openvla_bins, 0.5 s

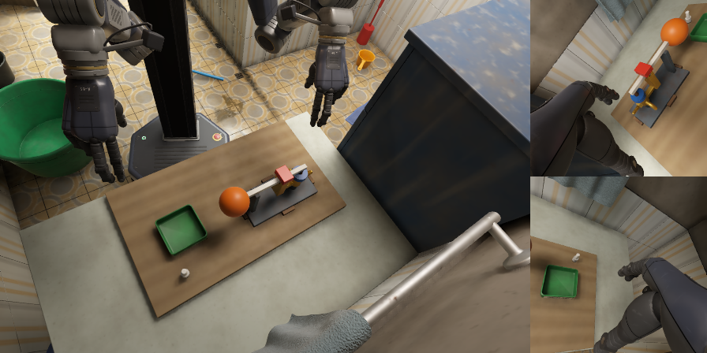R -270 -52 537, -15 45 88, 11 89 -43, 96, tips 15 -12 123, 23 106 124, 6 106 125, -10 39 72, -22 38 65. L 115 -181 712, -15 45 88, -11 -89 43, 96, tips 15 12 123, 23 -106 124, 6 -106 125, -10 -40 66, -21 -39 59. Base. Camera 783, 15 -45 -88

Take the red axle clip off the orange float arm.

128 128 128 128 128 128 191 128 143 129 129 115 129 128 116 128 128 129 124 129 129 125 119 152 123 131 120 114 193 128 114 129 129 141 129 128 140 128 128 128 128 128 128 128 128 128 128
